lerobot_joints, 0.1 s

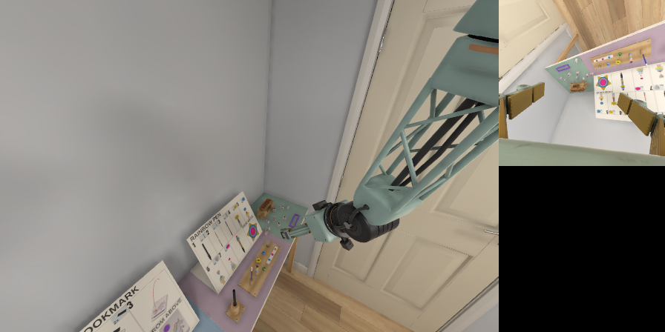R joints -26 19 143 153 26 -3, 599 349 346, 49 46 -74, -80 58 -17, 176. Torso joints 163. Base. Camera 57 260 863, 75 49 -45, 54 -84 0
{"j1.pos": -25.8, "j2.pos": 19.4, "j3.pos": 142.6, "j4.pos": 152.7, "j5.pos": 25.6, "j6.pos": -2.5, "grip.pos": 100, "t1.pos": 163.4, "forward.pos": 0.0, "left.pos": 0.0, "turn_left.pos": 0.0}

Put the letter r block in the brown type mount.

{"j1.pos": -25.9, "j2.pos": 19.5, "j3.pos": 142.6, "j4.pos": 153.0, "j5.pos": 25.5, "j6.pos": -2.7, "grip.pos": 100, "t1.pos": 163.4, "forward.pos": 0.0, "left.pos": 2.4, "turn_left.pos": 0.0}
